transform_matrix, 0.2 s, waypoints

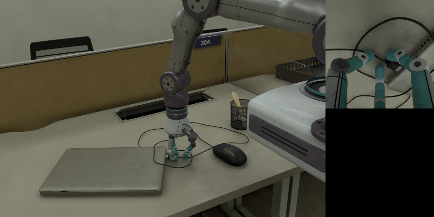R 400 187 15, 1 0 -100, 50 87 0, 21, tips 0 -17 123, 15 9 123, -15 9 123. Camera -323 547 500, 85 -37 -38, -43 -90 -6
matrix: -0.866 0.501 0.006 0.400 0.501 0.866 0.002 0.187 -0.004 0.004 -1.000 0.015; gripper: 0.021; thumb: 0.000 -0.017 0.123; index: 0.015 0.009 0.123; middle: -0.015 0.009 0.123

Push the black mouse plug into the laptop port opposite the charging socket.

matrix: -0.861 0.509 0.005 0.383 0.509 0.861 0.000 0.159 -0.005 0.003 -1.000 0.015; gripper: 0.014; thumb: 0.000 -0.013 0.123; index: 0.012 0.007 0.123; middle: -0.011 0.007 0.123
